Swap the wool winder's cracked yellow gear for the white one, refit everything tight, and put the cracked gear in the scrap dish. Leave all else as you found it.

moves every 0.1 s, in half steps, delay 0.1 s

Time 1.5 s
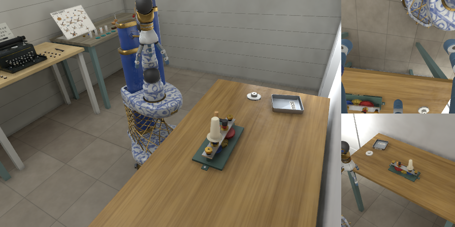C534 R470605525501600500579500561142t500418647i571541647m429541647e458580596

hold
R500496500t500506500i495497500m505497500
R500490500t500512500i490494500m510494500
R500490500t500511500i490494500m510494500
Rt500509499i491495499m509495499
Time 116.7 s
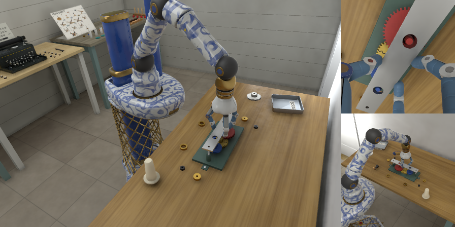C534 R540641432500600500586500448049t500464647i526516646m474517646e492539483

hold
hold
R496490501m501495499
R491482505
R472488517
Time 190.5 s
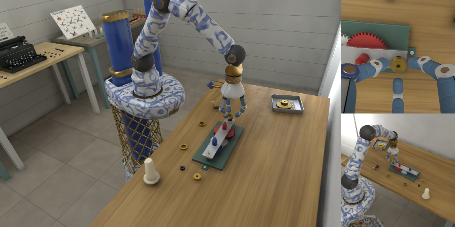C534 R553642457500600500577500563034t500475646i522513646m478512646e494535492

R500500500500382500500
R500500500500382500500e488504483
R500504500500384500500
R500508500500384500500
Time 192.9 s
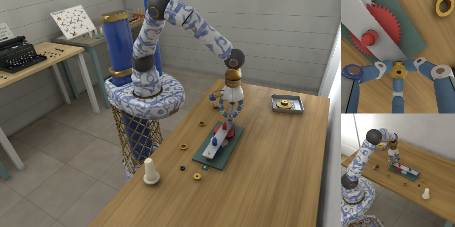C534 R552646457500600500526500596021t500482645i517509645m484509645e489538482

R500498500500616500500
R502498499500616500500
R502500499500618500500
R502500499498618501500
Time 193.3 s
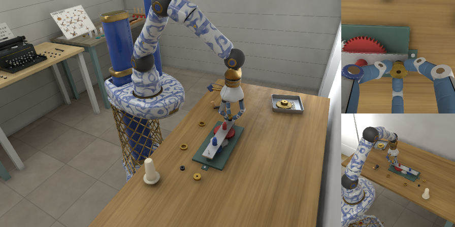C534 R552646457500600500595500532021t500482645i517509645m484508645e494536488

R502498499498618501500
R502498499500616500500
R502500499500616500500m515493492
R502500499500616500500
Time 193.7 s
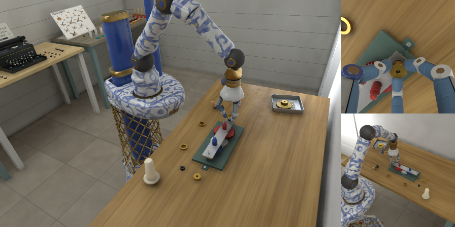C534 R552646458500600500590500457021t500481645i516509645m484508645e496536492

R502498499498618501500
R502498499498616501500
R502500499498616501500
R501500497499616498500
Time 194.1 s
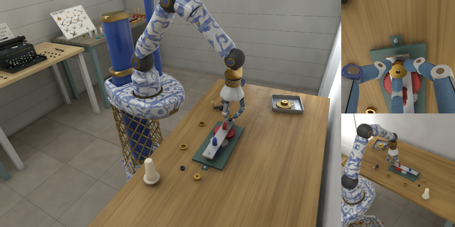C534 R553646458500600500515500401021t500481645i516509645m483508645e501536498

R501498497499616498500
R501498497498618501500i484492492m517494492
R501500497498618501500
R499500498498616501500
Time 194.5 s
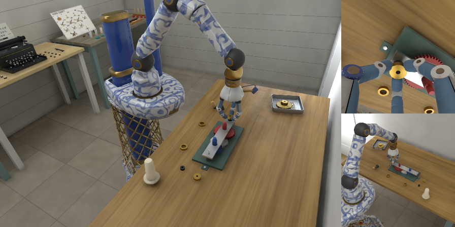C534 R553646458500600500442500418021t500481645i516509645m483508646e503536502

R499500498500616500500
R499500498500616500500
R499500498498618501500
R499500498498618501500
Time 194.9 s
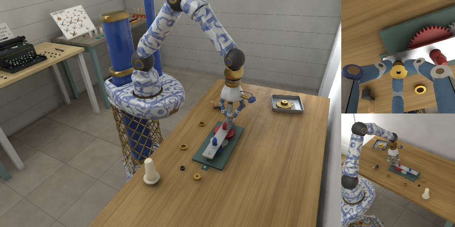C534 R553646458500600500400500492021t500482645i516509646m483509646e507537507

R499500498500616500500
R499500498500612500500t500509496i487493493m513494494
R499500498498592501500t500503499i495498498m504498498e533520538
R500500500498562501500t500499500i501500500m499500500e540528548
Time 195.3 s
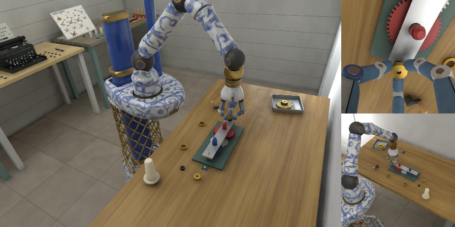C534 R553646457501600500432500573022t500482645i516510646m483510646e514541514

R500500500500512500500t500499500i501500500m499500500e529522531
R500500500501462502500t500498500i501501500m498500500
R497498499501422502500t500498500i501501500m498501500
R498496501500396500500t500498500
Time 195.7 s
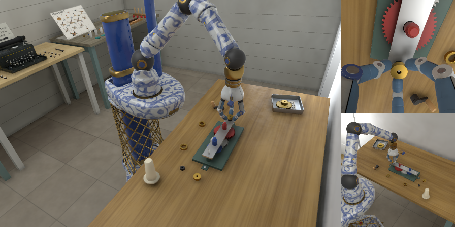C534 R553646458500600500425500567026t500480646i519511646m481510646e517543518

R500492500502384499500m499501500
R500490500502382499500t500499500i502501500m499501500
R500488500500382500500t500498500
R500488500500384500500t500497501i502501500m499501500
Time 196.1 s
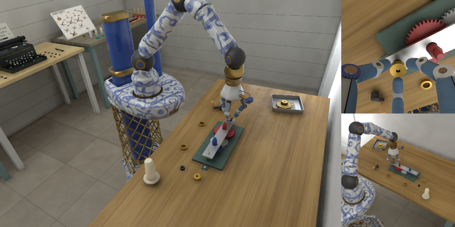C534 R553644457500600500403500477030t500478646i520512646m479511646e510538511

R500490500500382500500
R500494500502382499500
R500498500502384499500t500499500
R500498500500384500500
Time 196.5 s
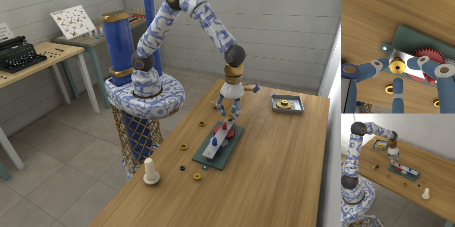C534 R553643458500600500455500410033t500475646i521512646m479512646e505536506

R500500500500384500500m499501500
R498500501503384501500
R500500500503382501500
R500500500500382500500
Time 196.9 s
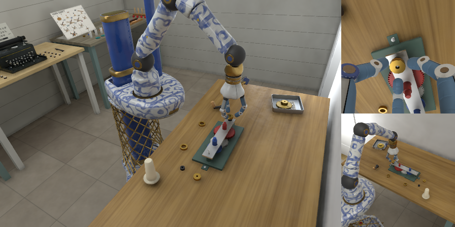C534 R553643458500600500529500404034t500475646i521512646m478513646e502535503

R500500500500384500500
R500500500502384499500
R500500500502382499500
R500498500500384500500
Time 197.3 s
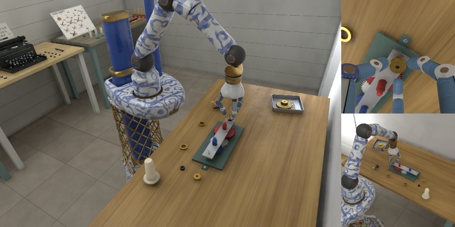C534 R553643457500600500592500461034t500475646i521512646m478513646e499535498

R500498500500384500500
R500500500500384500500
R500502500500382500500
R500500500500382500500
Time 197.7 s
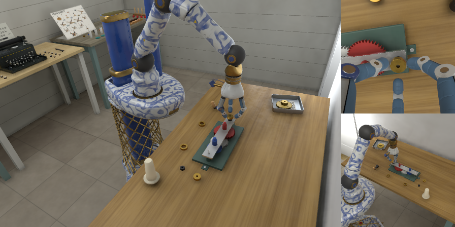C534 R553643457500600500583500555034t500475646i521512646m478513646e494535492

R500500500501384502500
R500500500501384502500
R500502500502382499500
R500504500502382499500
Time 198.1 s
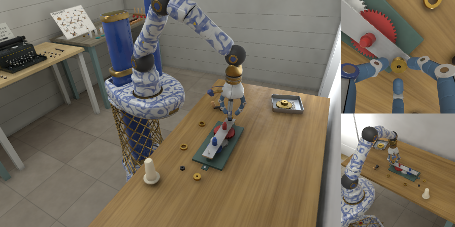C534 R553643457500600500522500597034t500475646i521512646m478513646e492536488

R500506500500384500500
R500510500500384500500
R498512501500384500500e488510476
R498512501502388499500t500502500i498499500m502499500e484514469
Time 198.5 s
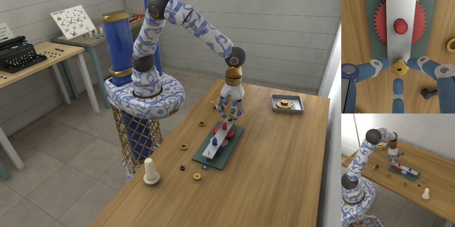C534 R553645457500600500439500580034t500475646i521512646m478513646e489538482

R500508500502408499500t500504500i496498500m504498500e475522455
R499504498499434498500t500504500e470526451
R500502500499464498500t500504500i497498500m504498500
Rt500501499i498499499m502499499
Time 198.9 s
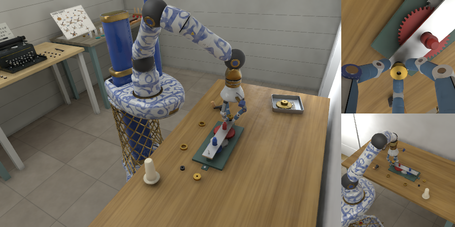C534 R553646457500600500404500529026t500479646i518510646m481511646e484543473

Rt500506498i492495497m508495497
Rt500510496i486492493m514492493
R500500500500504500500i486492493
R500500500500524500500t500512494i482490490m518490490e495506491
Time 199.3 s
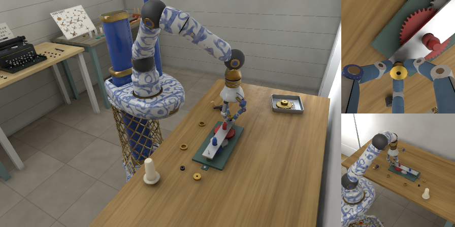C534 R553646457500600500404500529022t500482645i516509646m483510646e484543473

R500498500500550500500t500512494
R500498500500580500500t500512494i480491489m517489490
R500500500500604500500i481492489
R500500500500614500500t500514493i478491487m519488488
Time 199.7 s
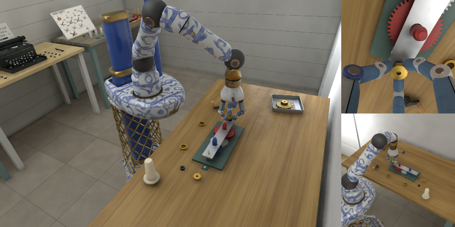C534 R552646457500600500427500568021t500483645i517508646m484510645e484542474

R500498500500616500500t500515492i477490486m521487486
R502498499500618500500t500516492i476490486m521486486
R503498501500618500500
R503498501500616500500i475490485m521486486
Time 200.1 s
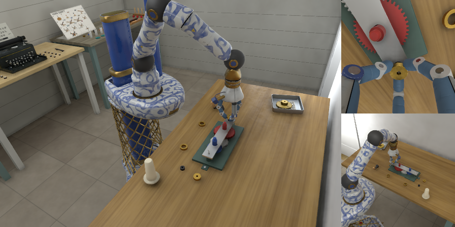C534 R552646457500600500504500600020t500483645i517508646m484510645e488539480

R502500499500616500500t500516491i475491485
R502498499500618500500
R502498499500618500500
R504498499500618500500t500517491i474491484m522485485
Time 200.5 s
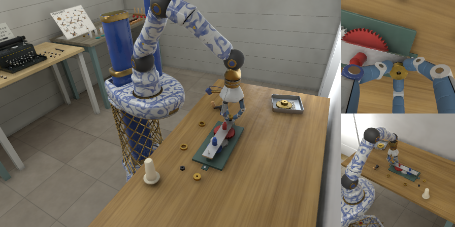C534 R552646458500600500579500561020t500483645i517508645m484510645e492537485

R504498499498616501500t500518490i473490483m523485484
R504498499498616501500i472490483
R503498497500616500500t500519490
R503498497500618500500m524485484
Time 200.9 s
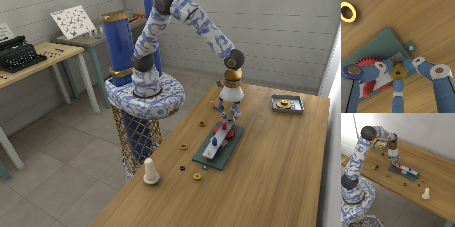C534 R552646458500600500598500479020t500482645i516507645m484509645e496536491

R501498497498618501500m524485483
R501498497498616501500
R501498497497616499500
R501498496499616498500i474491484m524486484
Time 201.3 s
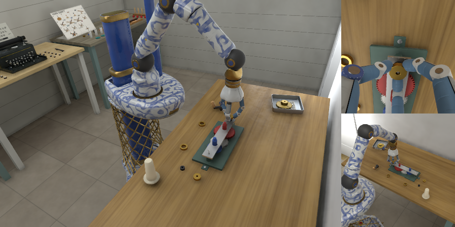C534 R553647458500600500548500412020t500482645i515507645m483509645e499536496

R499498496500618500500
R499498496498618501500
R499498498498618501500
R499498498498616501500
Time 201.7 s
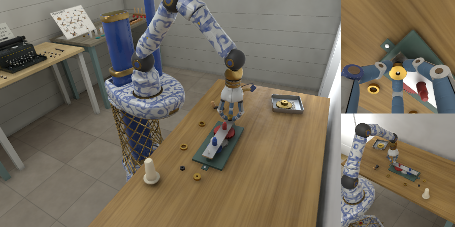C534 R553647458500600500463500407020t500482645i515508645m483509645e503536500

R499498498498616501500
R497498499498616501500
R497498499500616500500t500518490i474492485
R497498499500618500500t500512494i480496490m518489490
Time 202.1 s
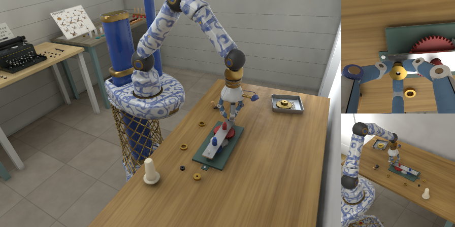C534 R553647458500600500405500468020t500483645i516508645m484509645e507537505

R500498500498614501500
R500498500498594501500t500513493i478496489m518487488
R500498500498568501500t500515492i475496487m520483486
R498498501500536500500t500516492i472497485m520480484
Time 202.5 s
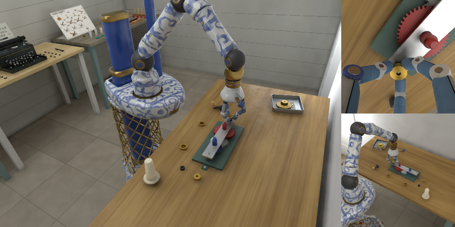C534 R553647457500600500411500546020t500483644i517505645m486513645e511539511

R498498501500512500500
Ri471499485m519479484
hold
R500498500500508500500t500515492i472500485m517478485
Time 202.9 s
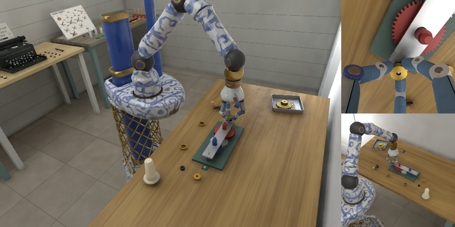C534 R553647457500600500413500550020t500483645i517505645m485513645e511540511

R500498500500540500500
R500498500500568500500t500511495i478497490m516486490e527516531
R500496500498554501500t500504498i493500497m505494497
Rt500499500i500501500m499499500e515510522
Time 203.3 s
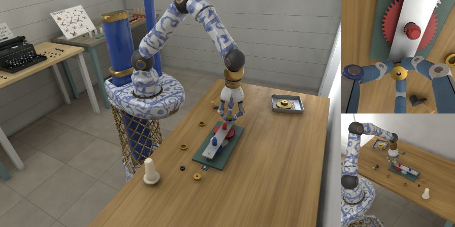C534 R553647457500600500433500574021t500483645i518504645m487515645e514541514

Ri500503500m497498500
Rt500498500i500503500m497498500
Rt500498500i500503500m497499500
Rt500498500i501502500
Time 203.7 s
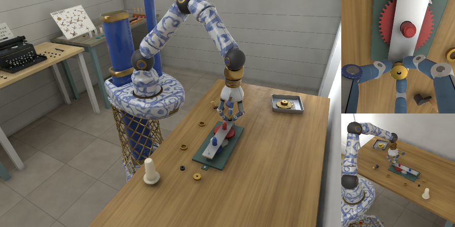C534 R553646457500600500436500577027t500480645i520506646m483516646e516542517

R500496500i501502500m498499500
R500486500m499500500e501500510
R497472497500498500500t500499500i501502500m499499500e500498515
R482462483500480500500t500497501i501503500m498499500e487488500
R463458462502460499500t500500502i498503501m499496501e472478479
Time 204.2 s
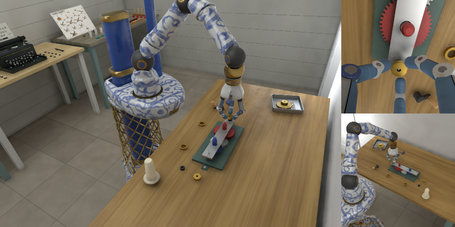C534 R552642457500600500434500575030t500479645i521509646m481515646e514541518

R441472441502440499500t500501500i495500499m502496499
R430490430500426500500t500510496i485493494m513491494
R424506426500420500500t500502500i498500500m501499500
R424512426500418500500t500507497i492496496m508495496
